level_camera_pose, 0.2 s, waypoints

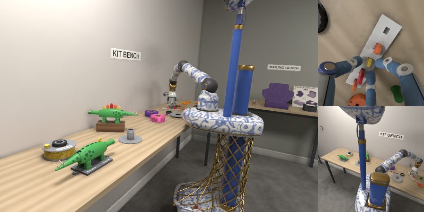R 147 393 1955, 0 100 0, 4 0 100, 25, tips 0 -26 147, 15 9 147, -15 9 147. Base. Camera 434, 1 20 98, 100 -6 0
R537598739500600500504500600025t500500500i500500500m500500500 B500500500

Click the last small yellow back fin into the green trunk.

R537600739500600500504500600025
